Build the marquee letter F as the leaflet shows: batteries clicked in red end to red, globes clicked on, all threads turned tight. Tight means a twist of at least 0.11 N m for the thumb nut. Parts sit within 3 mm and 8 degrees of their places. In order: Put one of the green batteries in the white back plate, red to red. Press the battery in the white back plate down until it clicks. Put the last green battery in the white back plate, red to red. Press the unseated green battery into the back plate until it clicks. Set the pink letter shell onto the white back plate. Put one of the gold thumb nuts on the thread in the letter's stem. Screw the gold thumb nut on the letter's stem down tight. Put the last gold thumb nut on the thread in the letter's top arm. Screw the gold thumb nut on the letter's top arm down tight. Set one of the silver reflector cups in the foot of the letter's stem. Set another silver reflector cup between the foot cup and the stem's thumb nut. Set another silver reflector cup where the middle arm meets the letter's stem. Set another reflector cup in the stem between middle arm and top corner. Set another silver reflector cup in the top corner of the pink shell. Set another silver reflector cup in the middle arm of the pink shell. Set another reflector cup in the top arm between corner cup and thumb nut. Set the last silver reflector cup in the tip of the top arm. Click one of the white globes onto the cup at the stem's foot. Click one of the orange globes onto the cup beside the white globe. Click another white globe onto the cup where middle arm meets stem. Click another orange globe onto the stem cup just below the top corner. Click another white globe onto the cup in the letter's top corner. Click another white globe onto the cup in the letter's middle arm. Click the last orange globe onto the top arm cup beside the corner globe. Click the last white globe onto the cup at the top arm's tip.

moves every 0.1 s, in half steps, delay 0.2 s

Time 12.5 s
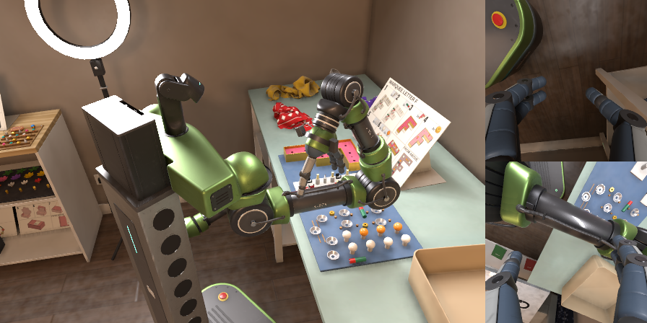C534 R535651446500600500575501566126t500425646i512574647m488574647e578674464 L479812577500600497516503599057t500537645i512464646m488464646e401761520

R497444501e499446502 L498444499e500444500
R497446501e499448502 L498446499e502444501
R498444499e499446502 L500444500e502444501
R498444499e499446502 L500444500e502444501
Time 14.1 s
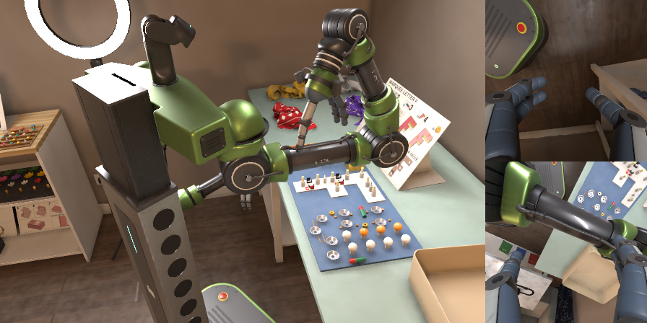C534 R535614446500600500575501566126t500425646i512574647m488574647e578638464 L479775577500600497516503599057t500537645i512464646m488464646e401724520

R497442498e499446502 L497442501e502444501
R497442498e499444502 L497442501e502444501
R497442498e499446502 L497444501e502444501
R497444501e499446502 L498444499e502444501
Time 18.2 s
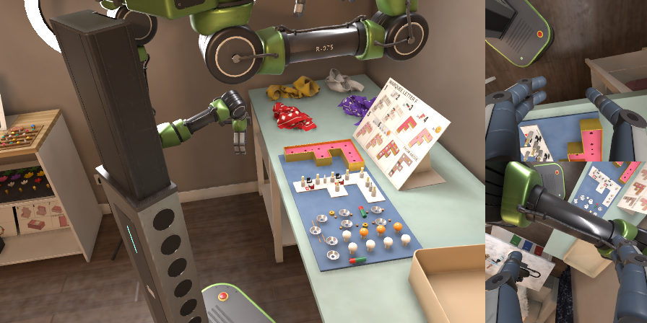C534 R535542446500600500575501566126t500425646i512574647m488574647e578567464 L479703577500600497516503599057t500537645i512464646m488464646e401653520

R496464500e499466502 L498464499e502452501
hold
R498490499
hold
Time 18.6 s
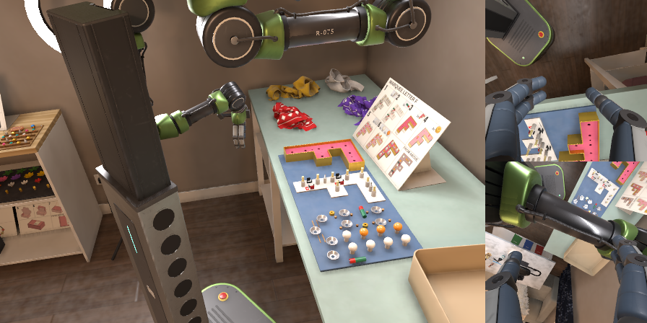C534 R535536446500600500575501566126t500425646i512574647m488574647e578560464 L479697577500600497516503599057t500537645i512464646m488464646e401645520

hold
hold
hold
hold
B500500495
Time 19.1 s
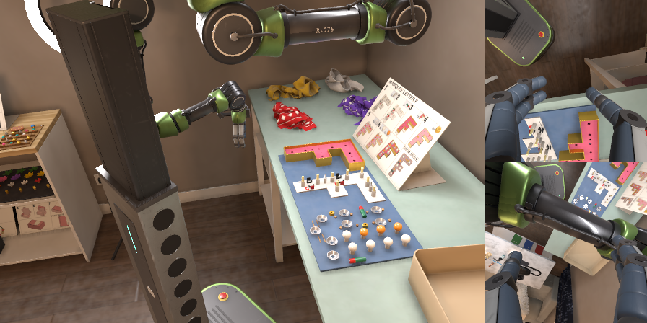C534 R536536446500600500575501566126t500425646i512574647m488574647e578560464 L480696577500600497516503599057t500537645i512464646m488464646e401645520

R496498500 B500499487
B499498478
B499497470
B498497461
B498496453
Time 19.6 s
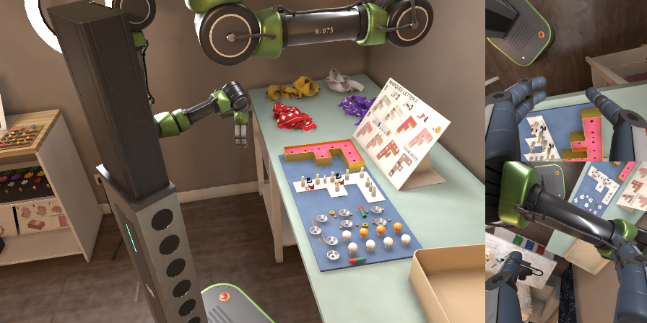C534 R535536443500600499578501563126t500425646i512574647m488574647e578560459 L483697575500600497520503598057t500537645i512464646m488464646e402645521

B498496446
B498495440
B497495434
L497498501 B497494429
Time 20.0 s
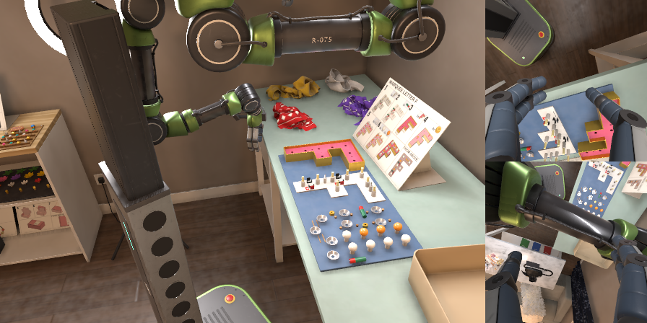C534 R529536425499600500586501550126t500425646i512574647m488574647e574560431 L499696564499600497535503594057t500537645i512464646m488464646e412645524

B497494424
B497493420
B497493418
B497493416
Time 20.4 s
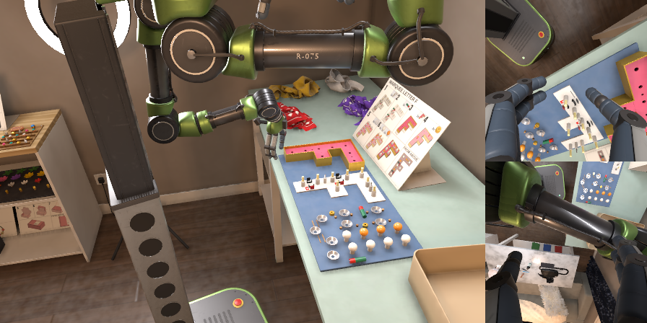C534 R518536404499600500595501531126t500425646i512574647m488574647e562560399 L518696546498600498554503584057t500537645i512464646m488464646e424645525

B496493415
B496493416
B496494417
B497494419
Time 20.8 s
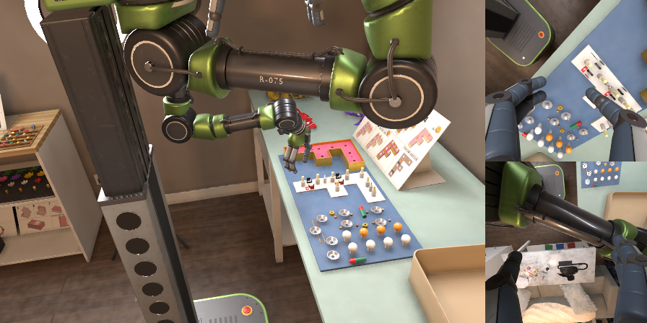C534 R499536382499600500600501506126t500425646i512574647m488574647e540560366 L534696520498600498573503568057t500537645i512464646m488464646e438645523

B497494422
B497494426
B497494430
B498495436
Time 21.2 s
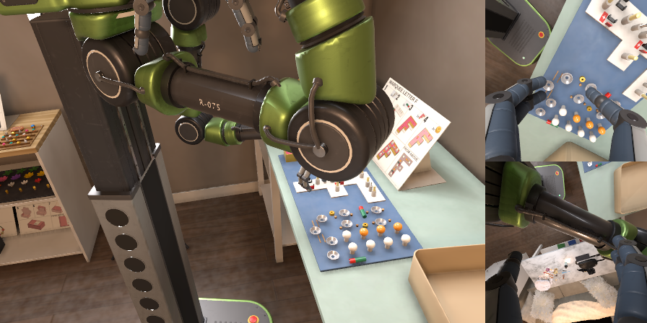C534 R476536367500600500598501483126t500425646i512574647m488574647e513560342 L543696492498600499587503549057t500537645i512464646m488464646e450645518

B498495442
B498496449
B498496457
B499497465
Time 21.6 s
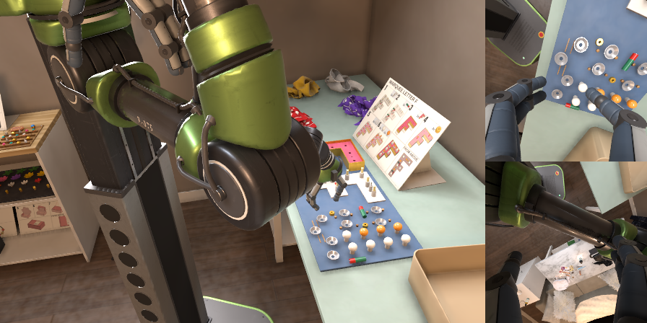C534 R456536358500600500594501465126t500425646i512574647m488574647e490560328 L545696470497600499595503532057t500537645i512464646m488464646e459645512

B499498473
B499499482
B500499491
hold
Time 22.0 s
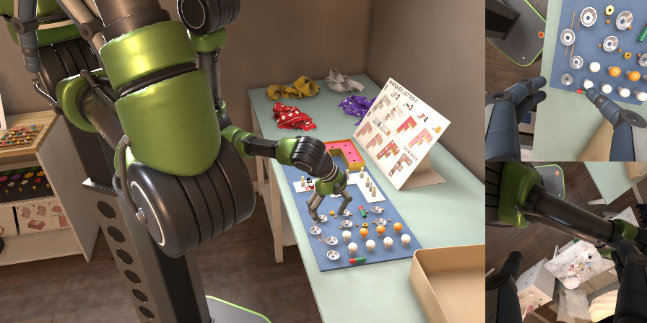C534 R445536356500600500590501456126t500425646i512574647m488574647e478560323 L544696458497600500597503523057t500537645i512464646m488464646e462645509

hold
hold
hold
hold
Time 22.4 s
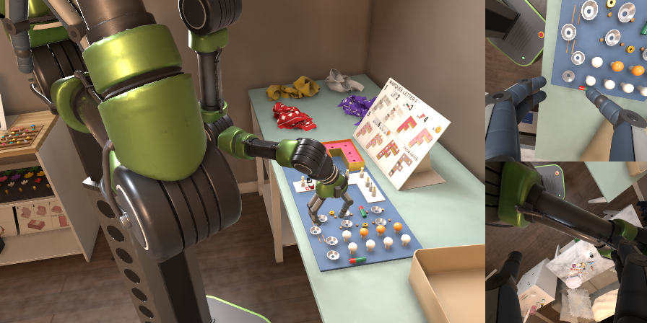C534 R445536355499600500589501455126t500425646i512574647m488574647e477560323 L545696457497600499597503522057t500537645i512464646m488464646e462645508

L515502490500498500500
L535506479500496500500
L564522461500494500500
L582538450500492500500
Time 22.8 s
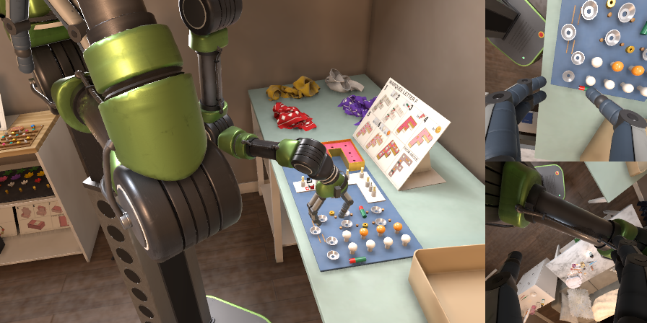C534 R445536356500600500589501455126t500425646i512574647m488574647e477560323 L546696456497600499597503523057t500537645i512464646m488464646e464646507

L588566447501492498500
L581586452499494497500
L559600465499494497500
L539602476
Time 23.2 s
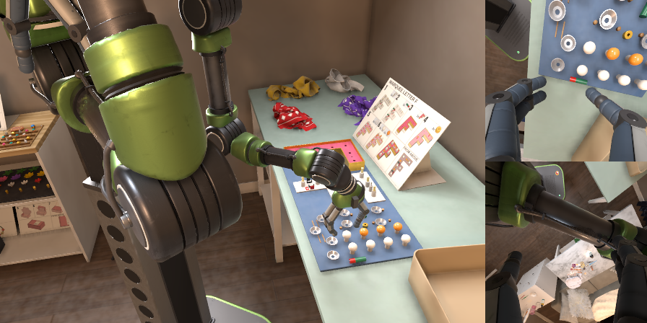C534 R445536356499600500589501455126t500425646i512574647m488574647e478560323 L556702449497600500596503526057t500537645i512464646m488464646e474646499

L520586489
L507564495
L502538501
L499518502
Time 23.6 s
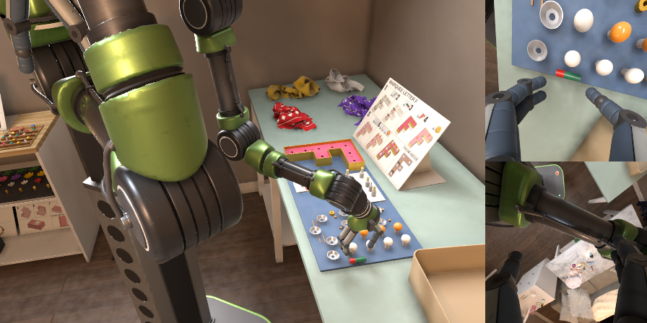C534 R445536355499600500589501455126t500425646i512574647m488574647e477560323 L565719444498600500596502529057t500537645i512464646m488464646e483646492

hold
hold
hold
hold
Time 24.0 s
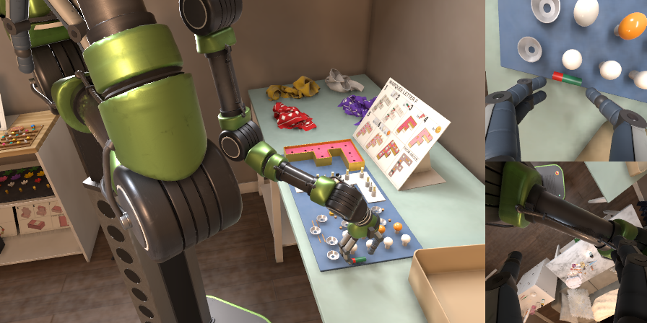C534 R445536356499600500589501455126t500425646i512574647m488574647e477560323 L565723443498600499596502529057t500537645i512464646m488464646e484646491

hold
hold
L498498503
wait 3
L499516502
L501532503500498500500
L501538503
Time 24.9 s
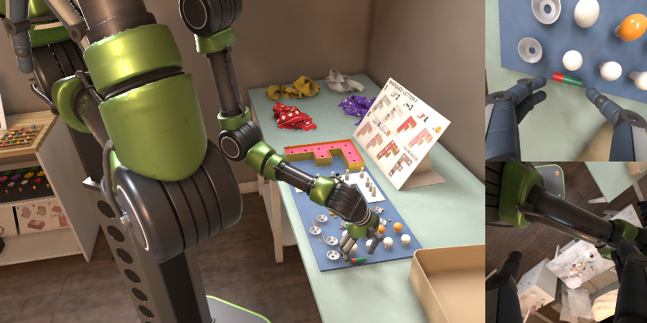C534 R445536356499600500589501455126t500425646i512574647m488574647e477560323 L565723444498600499596502529057t500537645i512464646m488464646e483646491

L501532503
L499520502
L499508502500500500500
hold
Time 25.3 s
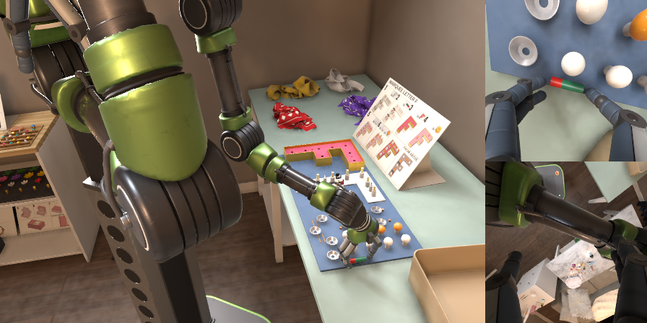C534 R445536355499600500589501455126t500425646i512574647m488574647e477560323 L565729444498600499596502529057t500537645i512464646m488464646e485645490

hold
Lt500496500i500504500m500504500
L499500502t500495500i500505500m500505500
Lt500495500i500505500m500505500
Lt500495500i500505500m500505500
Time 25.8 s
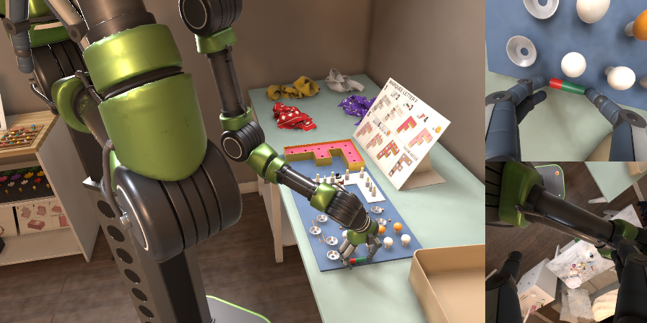C534 R445536356499600500589501455126t500425646i512574647m488574647e477560323 L565729444498600500596502529052t500535645i512466646m488466646e485645490

Li500503500m500503500
Lt500490498i500507499m500507499
Lt500484496i500511498m500510498
Lt500484495i500513497m500510497
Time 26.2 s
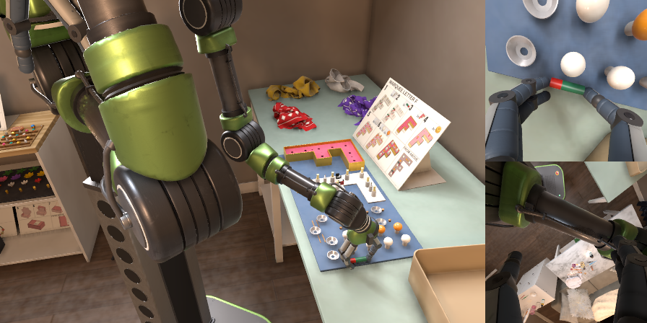C534 R445536356499600500589501455126t500425646i512574647m488574647e477560323 L565729444498600500596502529045t500532645i512469647m488471646e485645490

L499496502t500486497i500515497m500508498
L499476502t500492499i500512498m500501500
L499452506500498500500t500496500i500511498m500497501
L495428520500484500500t500498500i500510499m500495502
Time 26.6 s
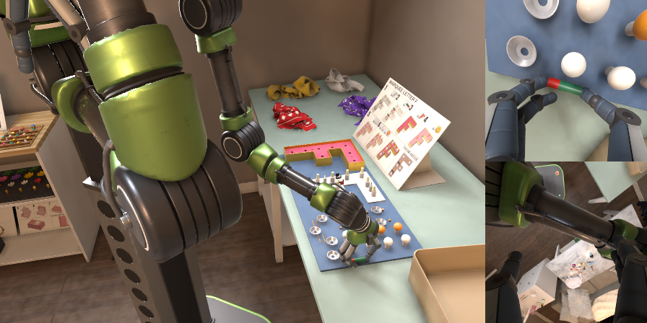C534 R445536356499600500589501455126t500425646i512574647m488574647e477560323 L565729444498600500596502529037t500527645i512467647m488481644e485645490

L489418544500466500500t500498500i500508499m500495502
L478434587500448500500t500499500i500507499m500496501
L471456624500434500500t500499500i500506499m500496501
L464478652502430501500i500505499
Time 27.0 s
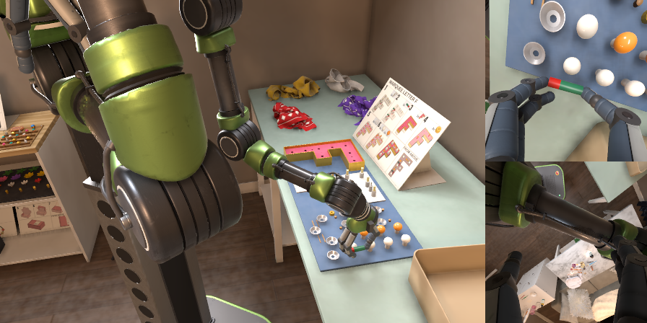C534 R445536355499600500589501455126t500425646i512574647m488574647e477560323 L564717449498600499590502543041t500530645i512467647m488475646e481646494

L462486663502430501500t500499500
L460492666502432501500
L460494666502434501500m500499500
L459498665503434499500
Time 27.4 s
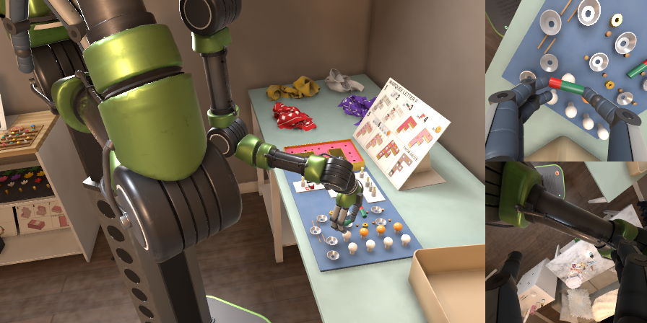C534 R445536356499600500589501455126t500425646i512574647m488574647e477560323 L559714474498600498567503574044t500531646i512468647m488473647e471646500

L458498667503434499500t500497499i500505499
L458500667503434499500i500506499m500501499
L459502668502434501500t500496499i500507499
L459504668502432501500t500495499i500508499m500502499
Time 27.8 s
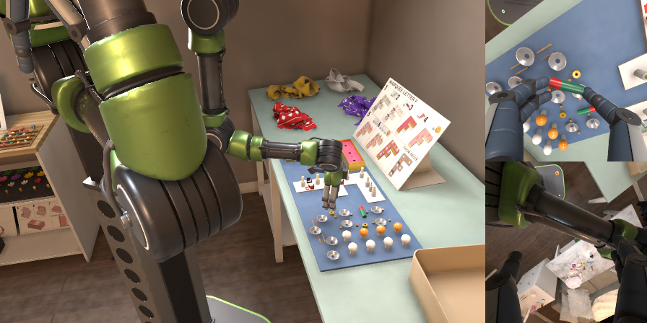C534 R445536356499600500589501455126t500425646i512574647m488574647e477560323 L553713501499600497536503593044t500531646i512468647m488473646e463646501

L461504664502432501500t500493499i500509499m500503500
L463506654502432501500
L465508637502434501500
L474510602502444501500t500496499i500507498m500499500
